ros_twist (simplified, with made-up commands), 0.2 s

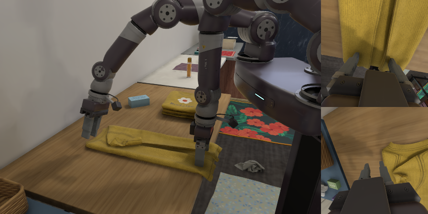R 644 -125 77, 29 18 -94, -42 -86 -29, 30. L 257 -53 17, 1 -1 -100, -42 -91 0, 88. Base. Camera 457 640 504, -7 -91 -40, -100 8 0

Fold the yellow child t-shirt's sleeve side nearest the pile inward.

right_twist: {linear: {x: 0.000, y: 0.000, z: 0.000}, angular: {x: 0.00, y: 0.00, z: 0.00}}
right_gripper: {position: 0.030}
left_twist: {linear: {x: 0.000, y: 0.000, z: 0.000}, angular: {x: 0.00, y: 0.00, z: 0.00}}
left_gripper: {position: 0.088}
cmd_vel: {linear: {x: 0.000, y: 0.000}, angular: {z: 0.00}}
